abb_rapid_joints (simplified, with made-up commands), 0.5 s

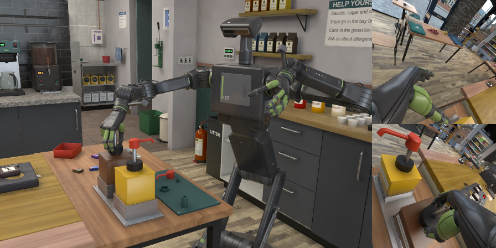R joints 75 35 -69 72 62 -62 20, 657 -201 188, 1 0 -100, 96 27 1, 48, tips 15 16 124, 24 79 125, 6 78 125, -9 40 61, -21 40 55. L joints 47 84 -21 138 55 -78 141, 458 312 413, 73 -51 -45, -47 -86 21, 96, tips 15 12 123, 21 -106 124, 4 -106 125, -13 -107 122, -28 -104 102. Torso joints 465. Base. Camera 1510 836 613, -76 -61 -24, -63 78 2
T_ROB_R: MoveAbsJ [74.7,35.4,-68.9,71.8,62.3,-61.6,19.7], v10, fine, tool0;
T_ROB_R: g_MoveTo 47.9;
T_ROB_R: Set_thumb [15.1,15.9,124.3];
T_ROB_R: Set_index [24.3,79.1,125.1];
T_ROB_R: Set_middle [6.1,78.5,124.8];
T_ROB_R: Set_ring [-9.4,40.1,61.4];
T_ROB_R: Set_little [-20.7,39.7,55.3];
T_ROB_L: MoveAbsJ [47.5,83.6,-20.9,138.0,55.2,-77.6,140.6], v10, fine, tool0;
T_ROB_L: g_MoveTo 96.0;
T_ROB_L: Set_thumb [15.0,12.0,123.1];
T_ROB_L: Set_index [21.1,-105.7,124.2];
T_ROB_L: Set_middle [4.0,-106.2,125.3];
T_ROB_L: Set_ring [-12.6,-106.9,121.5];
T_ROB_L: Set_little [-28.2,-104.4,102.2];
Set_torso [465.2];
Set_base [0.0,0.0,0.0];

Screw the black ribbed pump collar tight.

T_ROB_R: MoveAbsJ [76.4,22.9,-70.9,67.4,36.4,-90.2,78.5], v100, fine, tool0;
T_ROB_R: g_MoveTo 32.9;
T_ROB_R: Set_thumb [17.9,43.8,117.3];
T_ROB_R: Set_index [22.3,62.3,122.2];
T_ROB_R: Set_middle [6.2,62.9,120.8];
T_ROB_R: Set_ring [-9.4,40.1,58.1];
T_ROB_R: Set_little [-20.9,40.2,53.1];
Set_base [-0.1,-0.1,0.0];
